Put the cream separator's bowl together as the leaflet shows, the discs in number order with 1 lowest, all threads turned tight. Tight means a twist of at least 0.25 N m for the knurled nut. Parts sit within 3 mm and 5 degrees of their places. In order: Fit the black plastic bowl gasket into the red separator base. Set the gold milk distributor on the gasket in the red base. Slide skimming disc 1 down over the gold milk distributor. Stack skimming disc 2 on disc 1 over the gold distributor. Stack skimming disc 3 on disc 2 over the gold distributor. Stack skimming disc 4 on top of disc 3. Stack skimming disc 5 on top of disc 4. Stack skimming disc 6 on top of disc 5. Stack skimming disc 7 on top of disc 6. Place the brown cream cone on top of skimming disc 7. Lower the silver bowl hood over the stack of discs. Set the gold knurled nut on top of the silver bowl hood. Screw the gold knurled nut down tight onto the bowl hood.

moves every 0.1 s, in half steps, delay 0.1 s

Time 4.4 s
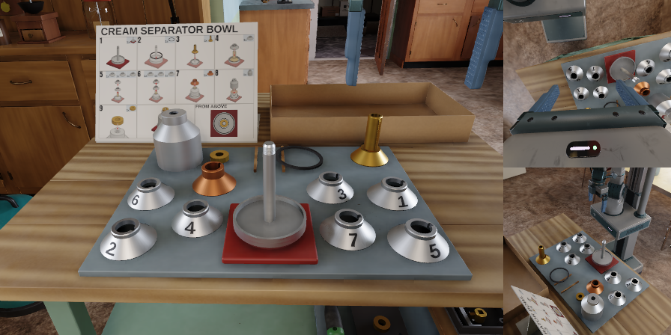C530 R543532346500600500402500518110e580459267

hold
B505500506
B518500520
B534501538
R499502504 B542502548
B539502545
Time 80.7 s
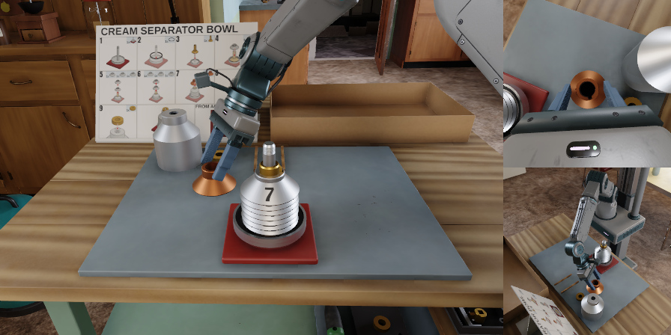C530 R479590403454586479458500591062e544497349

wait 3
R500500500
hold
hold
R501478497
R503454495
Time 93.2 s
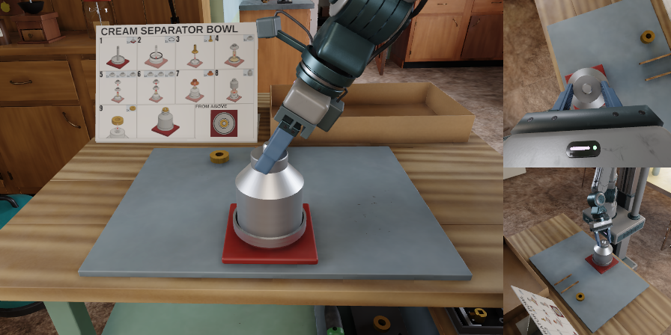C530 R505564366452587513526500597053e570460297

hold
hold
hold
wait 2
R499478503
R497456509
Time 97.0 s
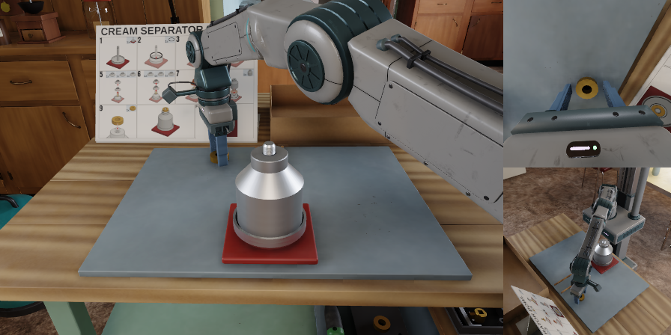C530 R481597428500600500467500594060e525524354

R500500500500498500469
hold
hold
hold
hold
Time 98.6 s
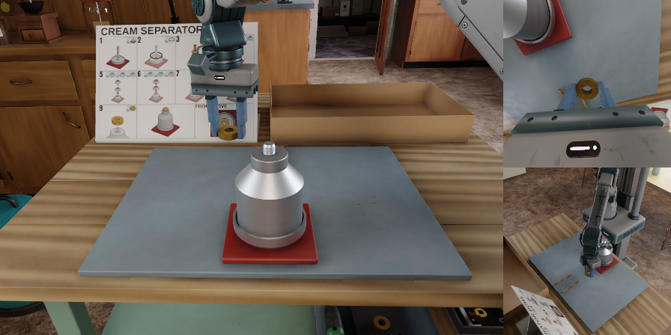C530 R489573406500600500402500518041e537490337

R526464450498400501500
R526464451500400500500
R526464451499400498500
R526466450499400498500
R524468450498400501500
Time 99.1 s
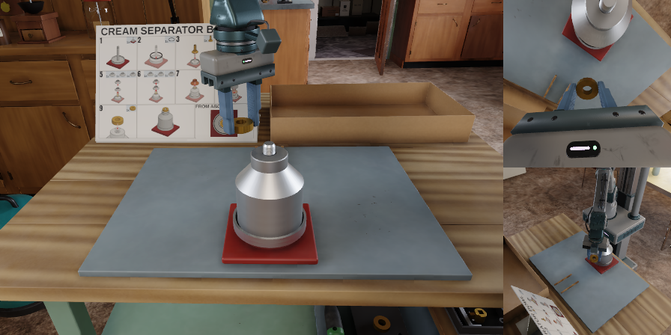C530 R496563392500600500426500433041e549477329

R524466450498400501500
R523466448497400499500
R523468442499400498500
R523468436500402500500
R524470431498408501500
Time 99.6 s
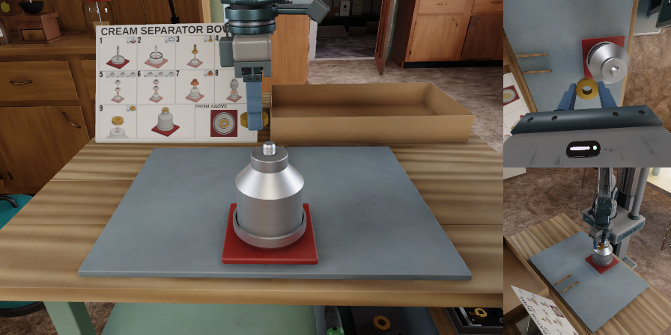C530 R502555378500600500508500400041e560469320

R521484436498432501500
R517500450500460500500
R511508469500482500500
R506510485
hold
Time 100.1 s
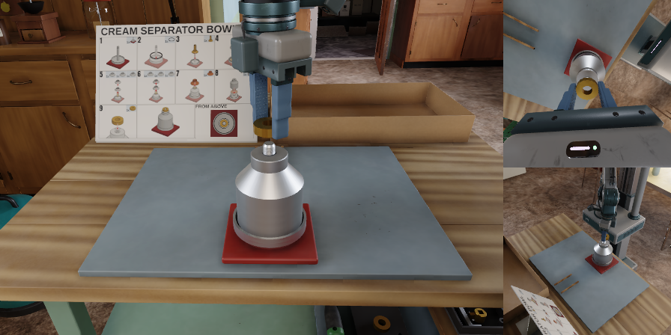C530 R507553365500600500550500413041e567463309

R500502500
hold
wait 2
R499512503
R499524503
R499524503
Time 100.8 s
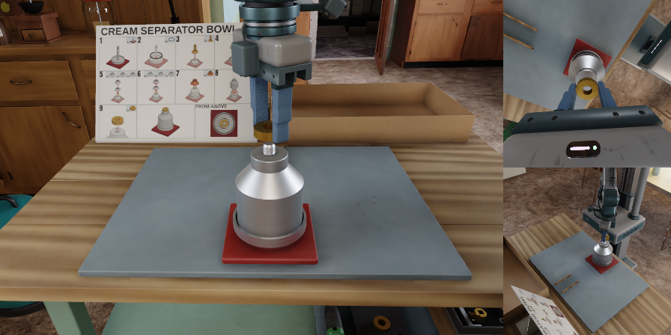C530 R506555365500600500550500413041e567464309

R500516500
hold
R500502500
hold
hold
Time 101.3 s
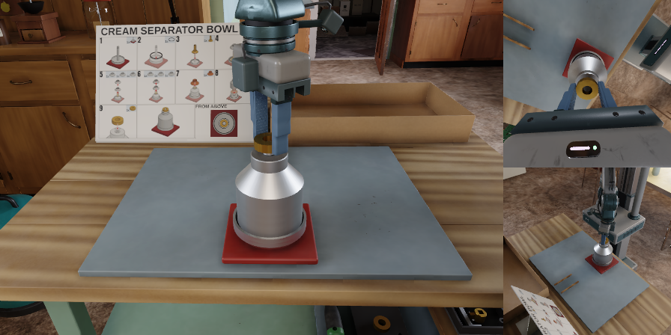C530 R506559366500600500550500413040e566464311

R500498500500544500504
R500498500500588500500
R500498500500610500500
R500498500500610500500
R499498503500610500500
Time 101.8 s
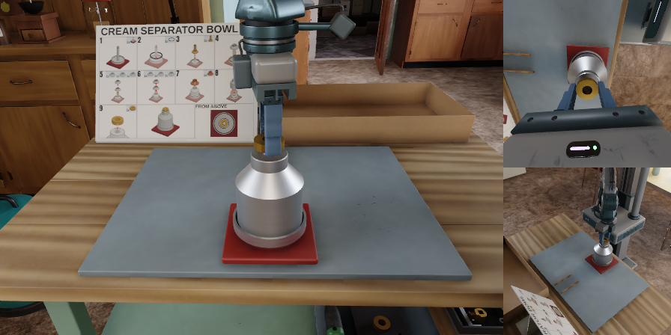C530 R506559365500600500501500400041e565464310

R499498503500610500500
R499498503502612499500
R499498503502612499500
R501498504502610499500
R501498504502610499500
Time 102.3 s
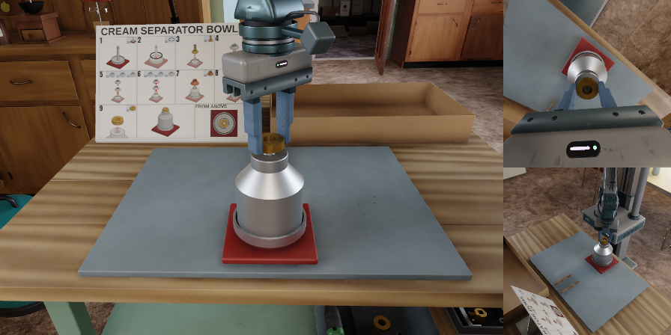C530 R506559365500600500416500446041e563464308

R501498504502612499500
R501498504502612499500
R504498505502610499500
R504498505502610499500
R504498505502612499500
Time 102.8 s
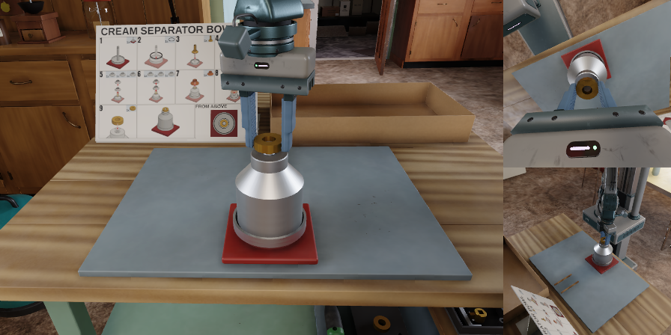C530 R506559365500600500409500542040e561464307

R503498503502612499500
R505498503502610499500
R505498503501610497500
R505498503501612497500
R505498503501604497500
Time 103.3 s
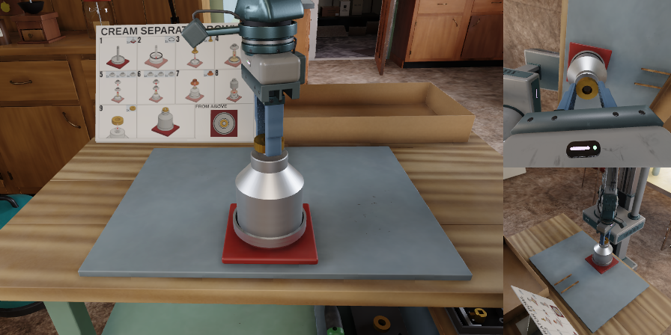C530 R506559365499600500486500599040e560464305

R504498501502566499500
hold
R504498501499504498500
hold
hold
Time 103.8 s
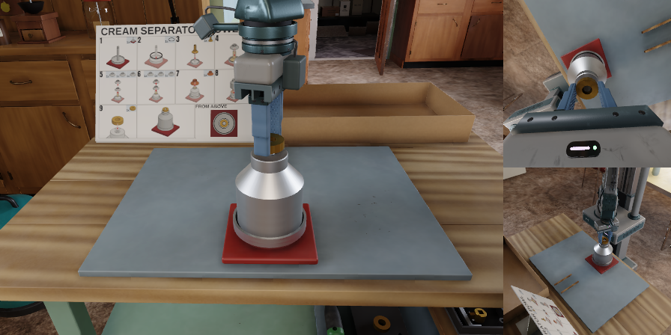C530 R506559365499600500536501593040e559464304

R502498499500500500500
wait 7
R502498499500492500512
R502500499502454499500
R502500499500414500500
R503500501499392498500
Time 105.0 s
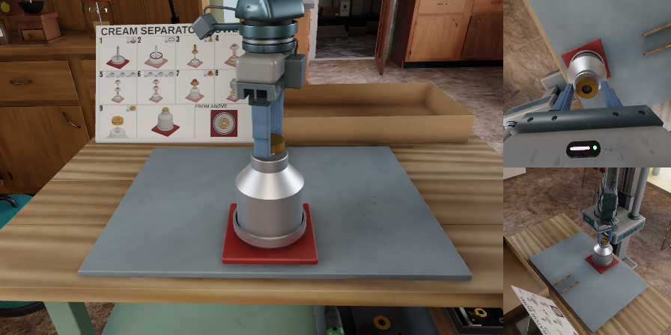C530 R506559365500600500523500597052e559464304

R503500501500388500500
R500500500500388500500
R500500500500388500500
R500500500498388501500
R500500500498388501500
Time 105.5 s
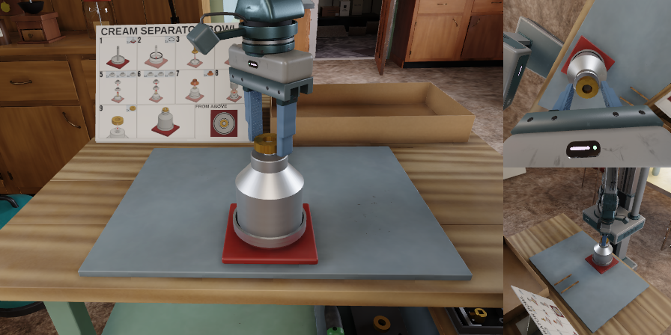C530 R506559366500600500431500572052e561464306

R500500500500388500500
R500500500500388500500
R500500500500388500500
R500500500500388500500
R500500500500390500500
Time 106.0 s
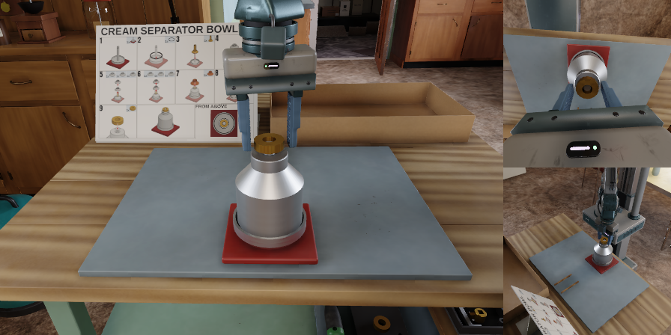C530 R506559366500600500402500479052e563464308

R502500499499390498500
R502500499499388498500
R500500500498388501500
R500498500498388501500
R501498502500388500500
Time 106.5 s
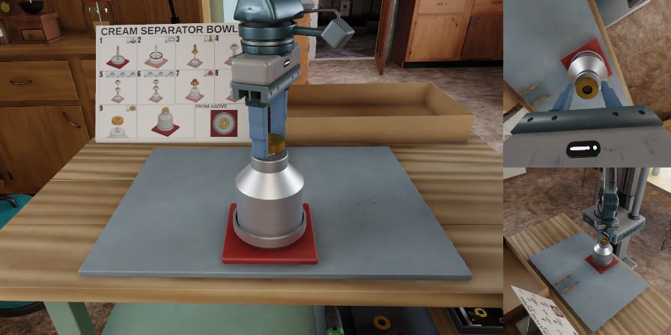C530 R506559365500600500467500406052e565464310

R500500500500388500500
R500500500500388500500
R500500500500388500500
R502500499500388500500
R502500499498390501500
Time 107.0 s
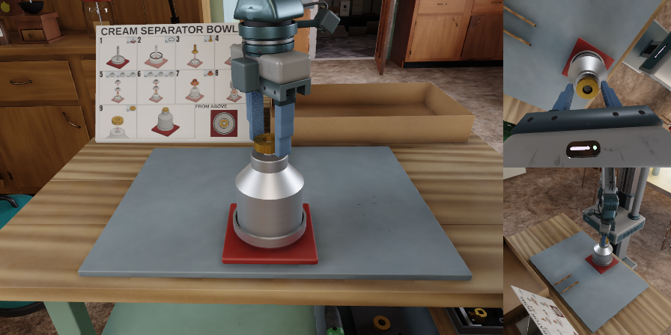C530 R506559366500600500563500422052e567464312

R500500500497390499500
R501500502500388500500
R500500500500388500500
R502500499500388500500
R500500500498396501500
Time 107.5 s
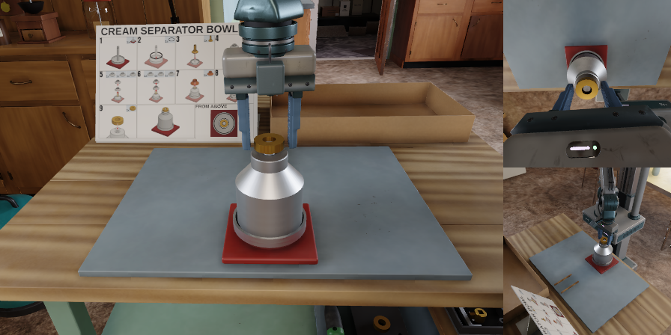C530 R506559366500600500599500512052e570465315

R500500500498434501500
R500500500500474500500
hold
hold
R500500500500546500483
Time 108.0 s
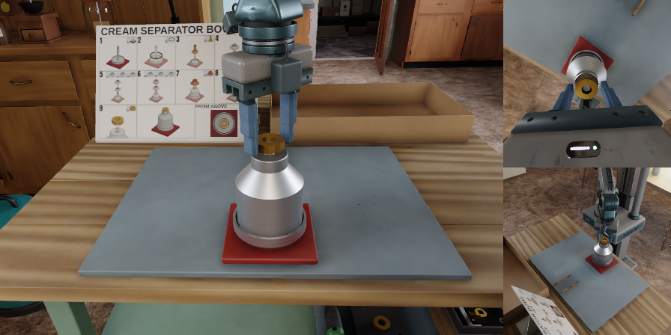C530 R506559365500600500581500559052e571466317

R500500500500592500500
R500498500502612499500
R503498501502612499500
R502498499502612499500
R502498499502612499492
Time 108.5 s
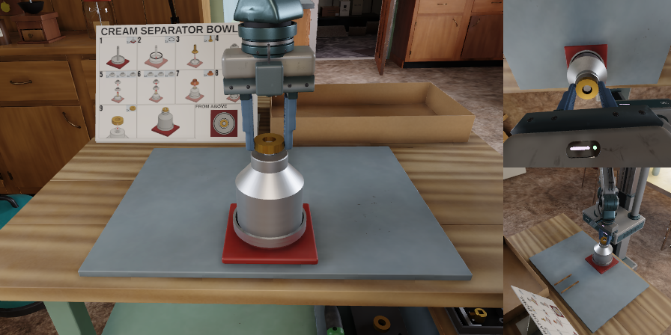C530 R506559365500600500600500490042e569465314

R500498500502612499500
R500498500500612500500
R500498500500612500500
R500498500502612499500
R501498502502612499500
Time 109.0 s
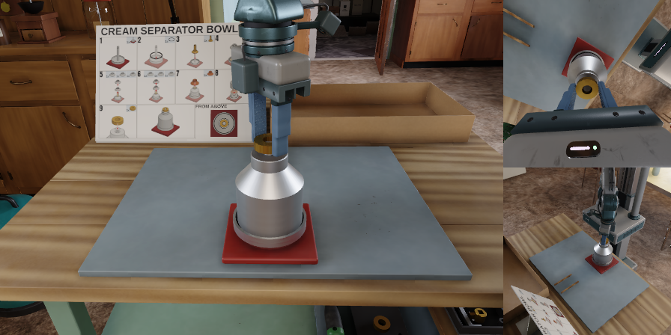C530 R506559365500600500544500410041e566464312

R501498502502612499500
R501498502502612499500
R501498502502612499500
R501498502502612499500
R501498502502612499500
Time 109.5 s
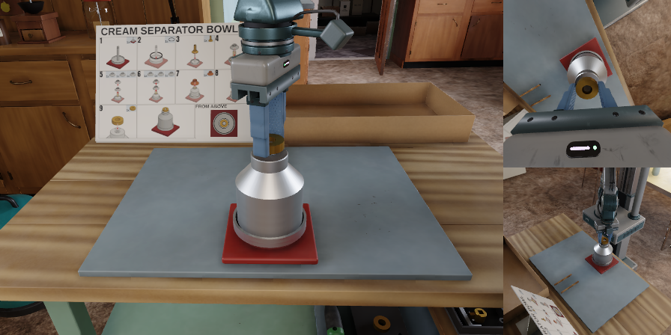C530 R506559365500600499447499415041e564464310

R501498502502610499500
R501498502502612499500
R501498502501612497500
R501498502501612497500
R501498502501612497500
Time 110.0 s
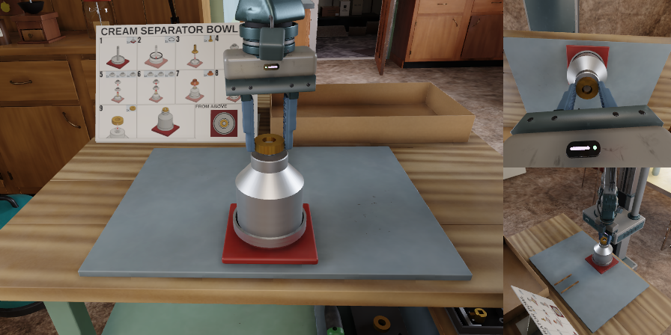C530 R506559365499600499400499501041e562464308

R503498501501612497500
R503498501501612497500
R503498501501612497500
R503498501501612497500
R503498501500612500500
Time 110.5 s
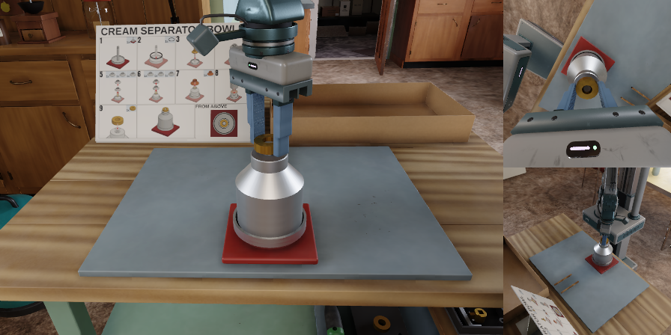C530 R506559365500600500440500580041e561464306

R503498501500612500500
R503498501500604500500
R502498499500566500500
R502498499499526498500
hold
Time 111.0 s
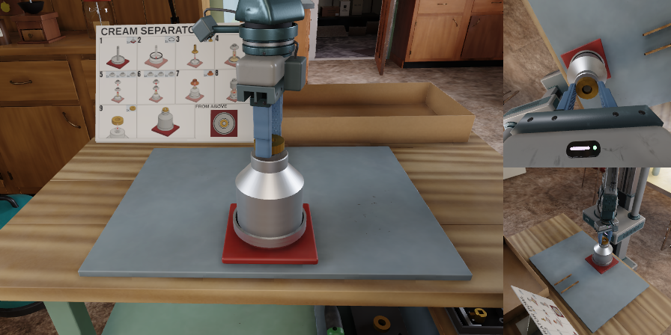C530 R506559365499600500533500594041e559464305

hold
hold
hold
R503498501500454500511
R503498501500410500500
R502498499500390500500
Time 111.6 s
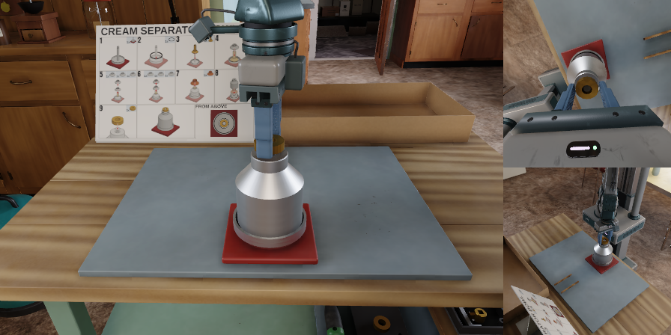C530 R506559366500600500515500599053e559464305

R499500498500388500500
R499500498500388500500
R500500500500388500500
R500500500498388501500
R500500500497388499500
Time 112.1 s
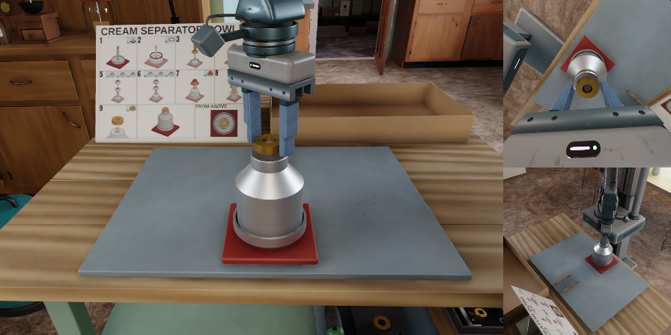C530 R506559365500600501424499565052e561464306

R500500500500388500500
R500500500500388500500
R500500500500388500500
R500500500498388501500
R500500500498388501500
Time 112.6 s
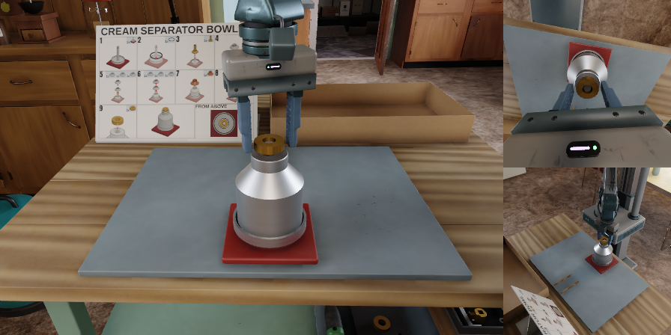C530 R506559365500600500405500469052e563464308

R500500500500388500500
R500500500500388500500
R500500500500390500500
R501500502500390500500
R500500500500388500500
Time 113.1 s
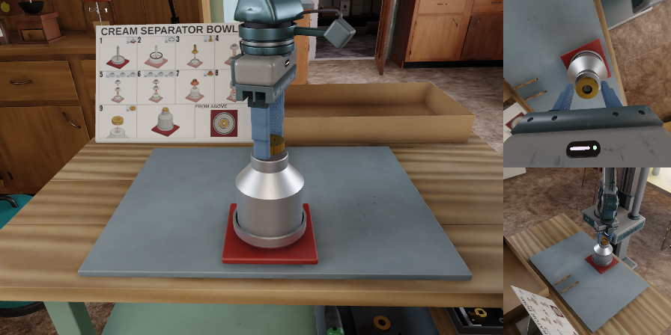C530 R506559365500600500476500403052e565464310

R502500499500388500500
R502500499500388500500
R500500500500388500500
R500500500497388499500
R500500500497388499500
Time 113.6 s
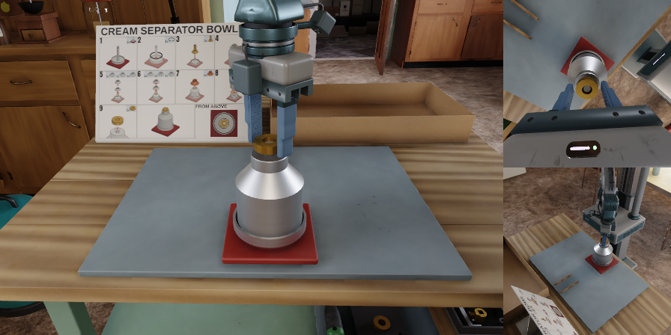C530 R506559365500600500570500429052e567465312

R501500502500388500500
R500500500501390502500
R502500499500390500500
R500500500498388501500e507502508
R500500500498396501500
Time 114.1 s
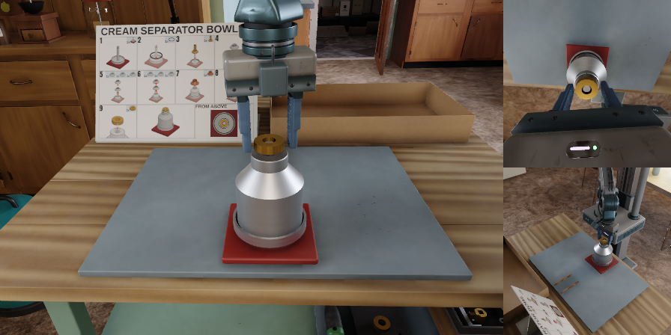C530 R506559366500600500597500522052e570465316

R500500500500434500500
R502500499500474500500
hold
hold
R500498500500546500483
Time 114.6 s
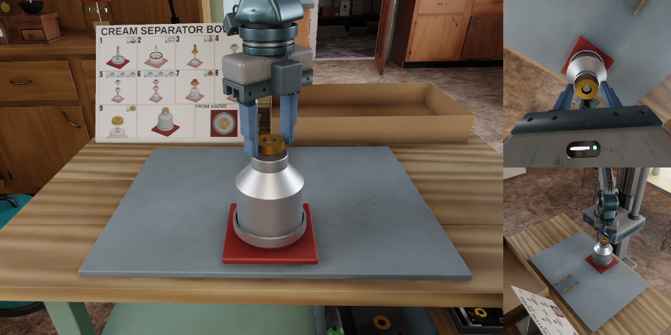C530 R506559365500600500581500559052e571466317

R500500500502592499500
R500500500502610499500
R502500499500612500500
R500500500500612500500
R500500500502612499494
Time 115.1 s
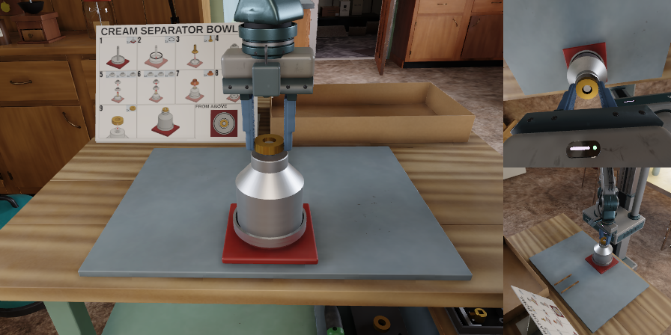C530 R506559365500600500598500480041e569465314

R500500500502612499500
R500500500500612500500
R500500500500612500500
R500500500500612500500
R500500500502612499500
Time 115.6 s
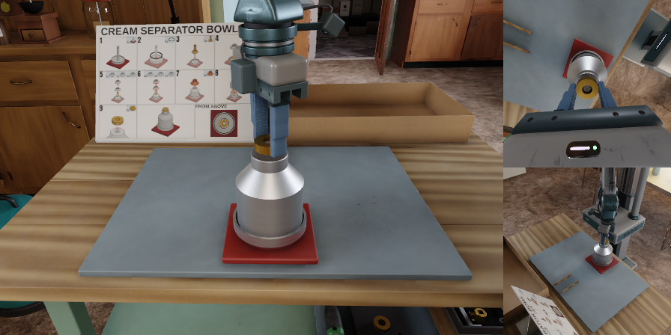C530 R506559365500600500535500406041e566464312

R500500500502612499500
R501500502502612499500
R501500502502612499500
R501500502502612499500
R501500502502612499500
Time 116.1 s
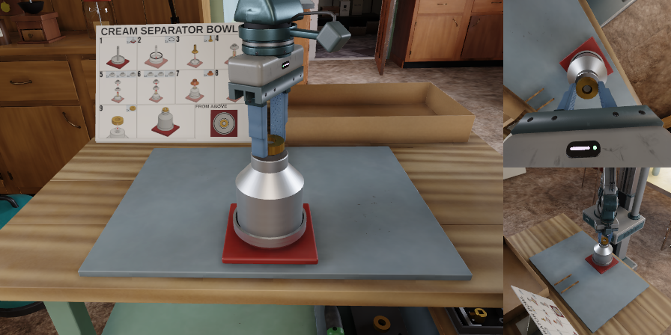C530 R506559365500600499438499421041e564464310

R501500502502612499500
R501500502502612499500
R501500502502612499500
R501500502501612497500
R501500502501612497500
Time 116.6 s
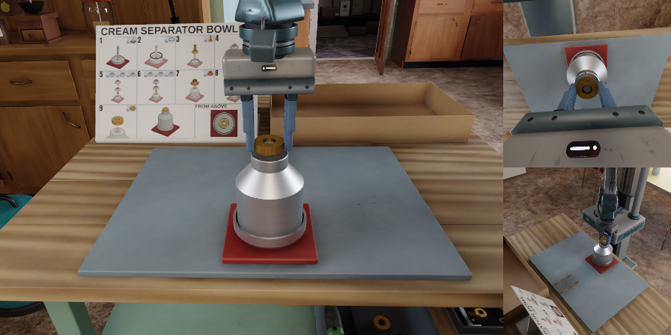C530 R506559365500600500401500511041e562464308

R500500500500612500500
R500500500500612500500
R500500500500612500500
R500500500502610499500
R503500501502610499500
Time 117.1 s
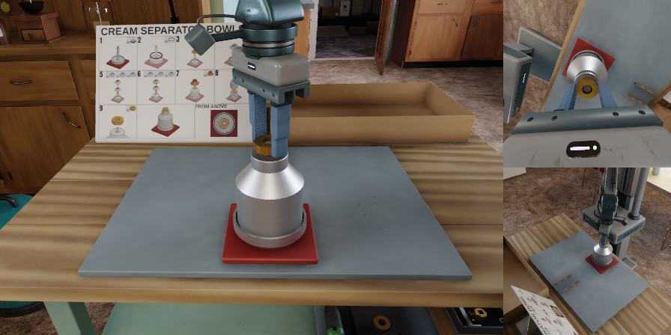C530 R506560365500600500457500590040e560464306

R503500501500612500500
R503500501500606500500
R502500499502568499500
hold
hold
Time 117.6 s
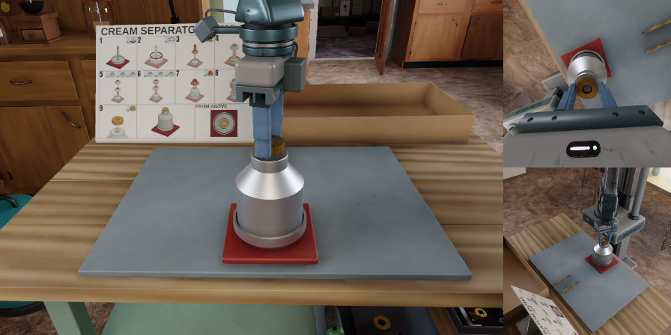C530 R506560365500600500535500594040e559464305

hold
R500500500500454500512
R500500500500410500500
R501498502500390500500
R500498500499388498500
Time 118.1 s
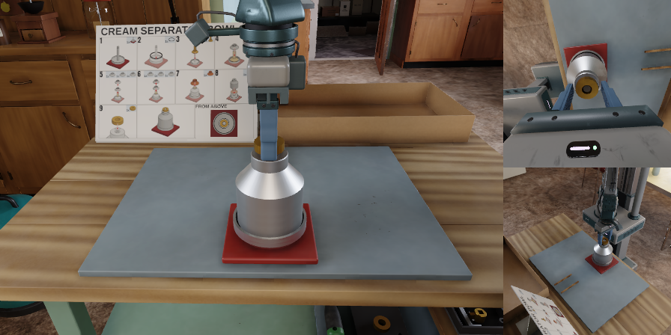C530 R506560365499600500505500600052e559464305

R500500500500388500500
R500500500500388500500
R502500499500388500500
R500500500500388500500
R500500500498388501500
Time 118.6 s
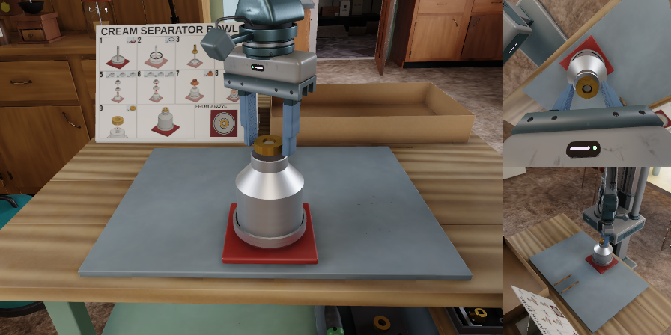C530 R506559365500600500412500548052e561464307

R500500500498388501500
R500500500500390500500
R500500500500390500500
R500500500500388500500
R501500502500388500500
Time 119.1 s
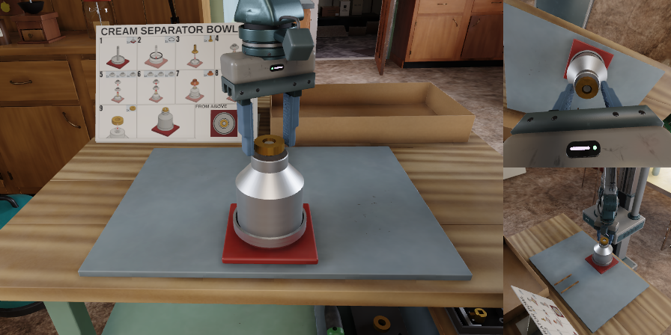C530 R506560365500600500413500451052e563464309

R502500499500388500500
R502500499499388498500
R500500500499388498500
R498500501500388500500
R500500500498388501500
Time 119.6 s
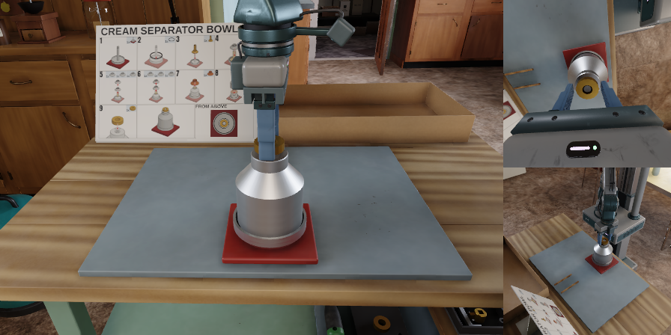C530 R506560366500600500497500400052e565464311

R502500499498388501500
R500500500500388500500
R500500500500390500500
R500500500500390500500
R500500500498388501500
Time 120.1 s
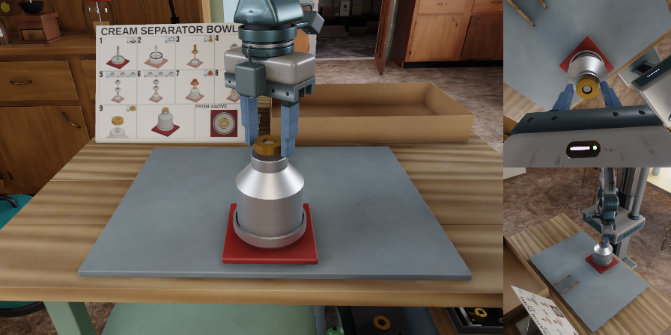C530 R506560365500600500577500436052e567465313

R500500500498388501500
R500498500500388500500
R500500500500388500500
R502500499500396500500
R502500499500434500500
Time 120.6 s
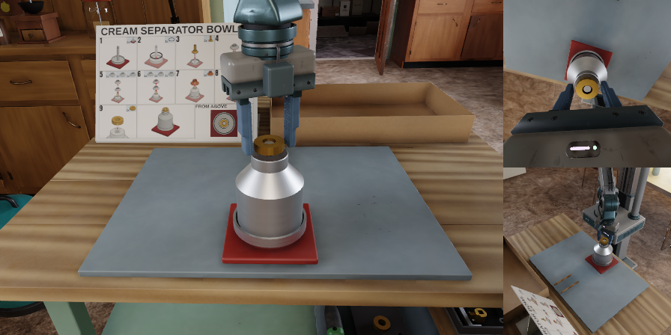C530 R506559365500600500595500532052e571466317

R500500500500474500500e497500499
hold
hold
R502498499500546500483
R502498499500592500500
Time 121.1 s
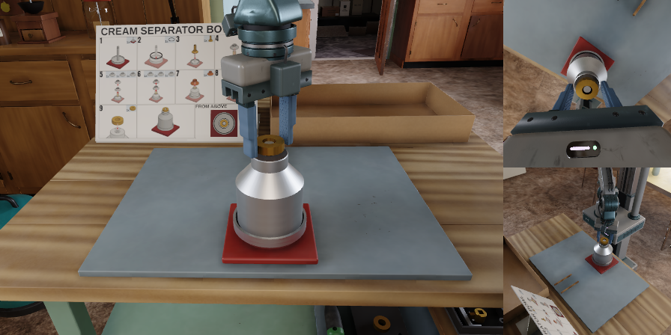C530 R506560366500600500581500559052e571466317

R500500500500612500500
R500500500500612500500
R500500500502612499500
R500500500502612499492
R500500500500612500500
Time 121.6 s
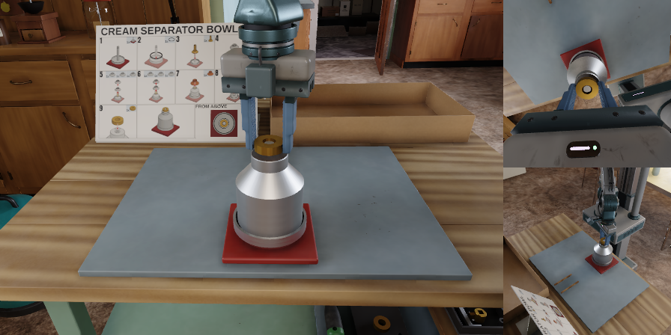C530 R506560365500600500592500461042e568465314

R500500500500612500500
R500500500502612499500
R500500500502612499500
R500500500502612499500
R500500500502612499500
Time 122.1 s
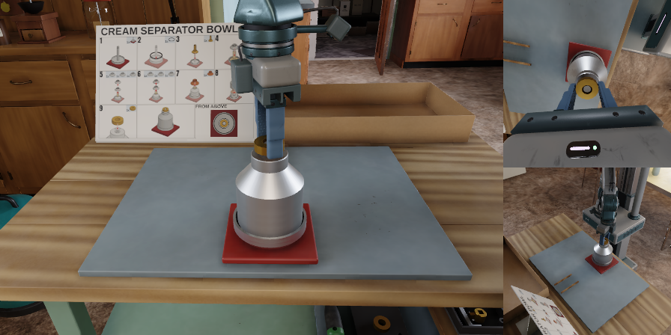C530 R506560365500600500515500401041e566464311

R500500500502612499500
R500500500502612499500
R501500502502612499500
R501500502502610499500
R501500502502610499500
